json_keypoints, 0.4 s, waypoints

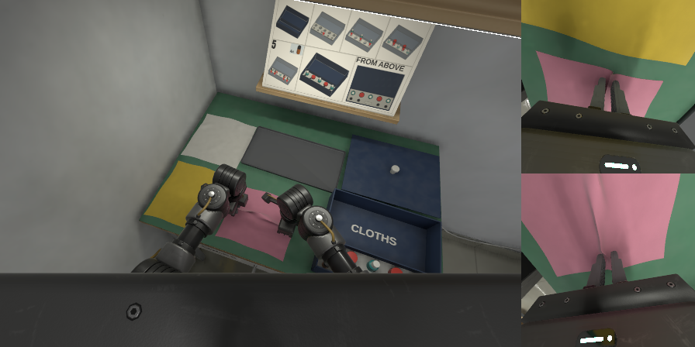R 376 -89 13, 0 0 -100, 94 -34 0, 12. L 443 87 13, 0 0 -100, 94 -34 0, 12. Base. Head 0 60. Camera 116 0 818, 50 0 -87, 0 -100 0
{"right": {"points": [376.2, -89.6, 133.3, 361.1, -83.9, 13.3, 391.5, -94.8, 13.3]}, "left": {"points": [442.3, 86.6, 133.2, 457.7, 81.4, 13.3, 427.9, 92.2, 13.2]}, "base": [0.0, 0.0, 0.000], "head": [0.001, 1.046]}

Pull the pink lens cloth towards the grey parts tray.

{"right": {"points": [375.2, -90.2, 131.2, 364.0, -85.8, 11.2, 387.1, -94.1, 11.3]}, "left": {"points": [442.5, 87.5, 131.1, 454.0, 83.4, 11.0, 429.9, 92.1, 11.1]}, "base": [0.2, 0.0, 0.000], "head": [0.003, 1.046]}
